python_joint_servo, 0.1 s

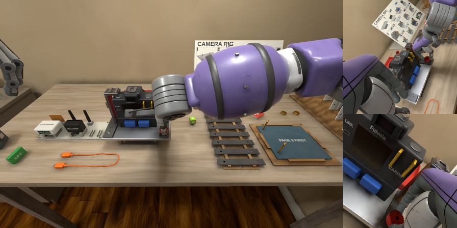R joints 133 20 -108 111 55 -73 96, 526 25 97, 5 1 -100, 100 8 5, 12, tips 16 27 124, 15 63 125, 7 45 63, -10 43 55. L joints 149 83 -77 119 114 -86 4, 388 276 319, 0 0 -100, -77 64 0, 14, tips 15 -32 124, 23 -61 126, 7 -62 125, -10 -40 66. Torso joints 367. Base. Head 0 40. Camera 190 0 436, 77 0 -64, 0 -100 0
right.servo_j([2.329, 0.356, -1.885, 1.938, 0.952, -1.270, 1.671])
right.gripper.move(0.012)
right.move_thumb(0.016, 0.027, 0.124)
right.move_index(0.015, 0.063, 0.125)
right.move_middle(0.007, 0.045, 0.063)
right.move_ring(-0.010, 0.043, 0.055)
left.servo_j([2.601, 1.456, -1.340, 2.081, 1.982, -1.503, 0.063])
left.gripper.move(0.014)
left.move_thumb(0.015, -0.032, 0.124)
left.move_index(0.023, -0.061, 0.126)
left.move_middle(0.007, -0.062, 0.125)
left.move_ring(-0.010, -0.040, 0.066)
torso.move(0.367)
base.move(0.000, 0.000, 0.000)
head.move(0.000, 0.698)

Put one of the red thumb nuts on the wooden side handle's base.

right.servo_j([2.323, 0.355, -1.888, 1.937, 0.944, -1.269, 1.674])
right.gripper.move(0.000)
right.move_thumb(0.018, 0.046, 0.118)
right.move_index(0.018, 0.046, 0.119)
left.move_thumb(0.014, -0.032, 0.124)
